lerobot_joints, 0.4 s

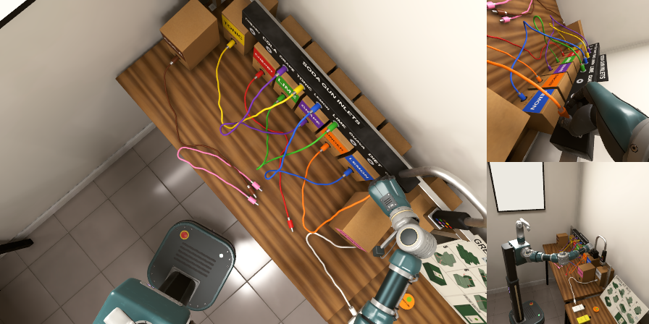R joints 108 59 -107 61 131 -57 -93, 681 -390 281, 52 -14 -84, 28 96 1, 5, tips 16 31 124, 16 57 125, 7 45 63, -11 44 55, -22 42 51. Torso joints 730. Base. Camera 460 -42 1338, 8 3 -100, 49 -87 1
{"j1.pos": 108.1, "j2.pos": 59.2, "j3.pos": -106.9, "j4.pos": 61.3, "j5.pos": 131.4, "j6.pos": -56.8, "j7.pos": -93.1, "grip.pos": 6, "thumb_x.pos": 16.3, "thumb_y.pos": 30.9, "thumb_z.pos": 124.3, "index_x.pos": 16.5, "index_y.pos": 57.4, "index_z.pos": 125.2, "middle_x.pos": 6.5, "middle_y.pos": 45.1, "middle_z.pos": 62.9, "ring_x.pos": -10.6, "ring_y.pos": 43.6, "ring_z.pos": 55.5, "little_x.pos": -21.9, "little_y.pos": 41.7, "little_z.pos": 50.7, "t1.pos": 729.7, "forward.pos": 0.0, "left.pos": 0.0, "turn_left.pos": 0.0}

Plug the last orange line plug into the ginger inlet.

{"j1.pos": 111.4, "j2.pos": 62.9, "j3.pos": -110.3, "j4.pos": 68.3, "j5.pos": 130.5, "j6.pos": -54.3, "j7.pos": -90.8, "grip.pos": 10, "thumb_x.pos": 16.2, "thumb_y.pos": 27.8, "thumb_z.pos": 124.7, "index_x.pos": 15.4, "index_y.pos": 61.0, "index_z.pos": 125.4, "middle_x.pos": 6.5, "middle_y.pos": 45.2, "middle_z.pos": 63.1, "ring_x.pos": -10.0, "ring_y.pos": 43.7, "ring_z.pos": 55.2, "little_x.pos": -22.2, "little_y.pos": 41.5, "little_z.pos": 51.0, "t1.pos": 729.8, "forward.pos": 0.2, "left.pos": -0.1, "turn_left.pos": 0.0}
